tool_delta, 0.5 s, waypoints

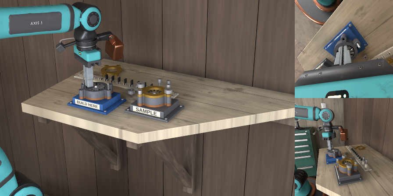R -205 629 1501, 0 100 0, -51 0 86, 3. Camera 712, -1 42 91, 100 2 0

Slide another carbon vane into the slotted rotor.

R500500508500500499497
